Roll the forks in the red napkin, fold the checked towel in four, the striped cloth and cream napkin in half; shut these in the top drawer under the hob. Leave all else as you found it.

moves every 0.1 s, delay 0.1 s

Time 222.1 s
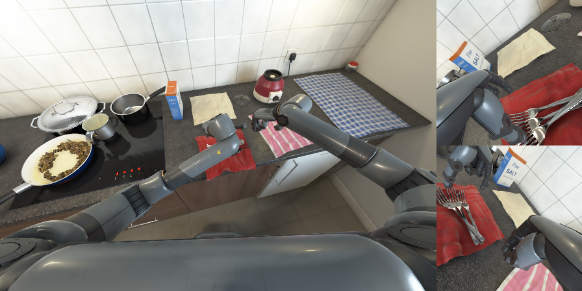C555 R547634367498600503430496571000t516543623i524553625m506552625r487551621e611582273 L496637354500600501542501409051t517501623i528409625m506457575r487460567e437611276 E498555

R504502493500499501500 L510505499500496500500t500493494i500505493
R503502493501499501500 L509506499499497500500t500491499i500507500m500500499r500500499
R503502494 L508506499499497500500t500499499i500500499r500500499
R504502494500499500500 L507506499500497499500t500498495i500502495r500499500
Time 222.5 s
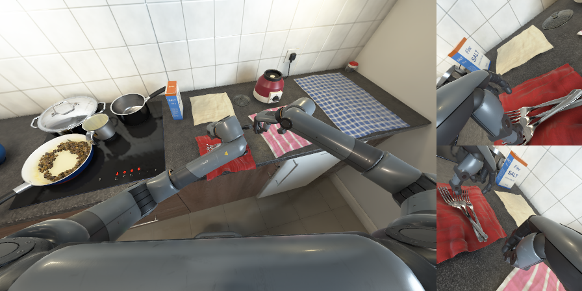C555 R549634364496600504429494570000t516543623i524553625m506552625r487551621e613581270 L500640353499600500547500412039t517491620i527415622m506457575r487460566e441611277 E498555

R503501494501499501500 L507506500501497499500t500495499i500506498m500500499r500500499
R503501494501499501500 L507507500500497500500t500502499i500499498m500500501r500500501
R504502494 L507507499500497500500t500498494i500502494
R504502494500499501500t500502499 L506508499500497500500t500501494i500501493
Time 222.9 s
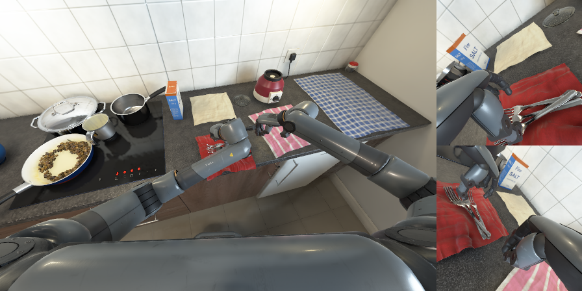C555 R550635362495600505428493569000t516543623i524553625m506552625r487551621e615580267 L503643353500600500552500414036t517490619i527418619m506457575r487460566e445611277 E498555

R503502493 L505508500500497500500t500498493i500503493
R503502494501499501500 L505508500500497500500t500497498i500501500
R503502494t500502500 L504508500500497500500t500492499i500507498m500500498r500500498
R504502493501499500500 L503508500500497500500t500496496i500502497m500499500r500500499
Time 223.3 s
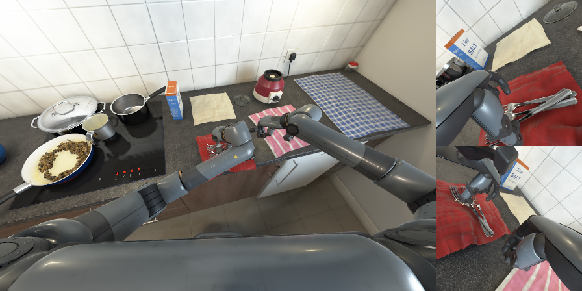C555 R552636359494600506427492568000t516543622i524553625m506552625r487551621e617580264 L506646353500600500556500417032t518487612i527421612m506457575r487460567e448610277 E498555

R503501495 L502507500t500494499i500506498m500500499r500500499
L501504500500499500500t499503498i500498498m500500501r500500501
Lt500502498
Lt500502498i500497499
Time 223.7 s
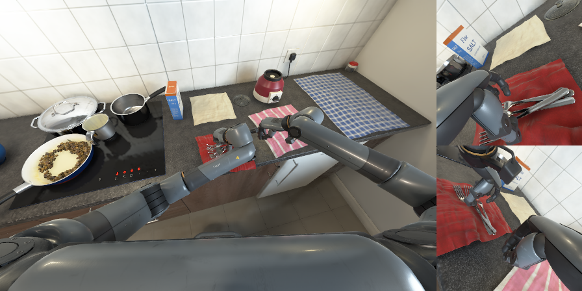C555 R553636357494600507426491567000t516543623i524553625m506552625r487551621e618579262 L506649353500600500558500418026t517483609i527425609m506456575r487460566e450611277 E498555

Li500499500
hold
hold
L499500500
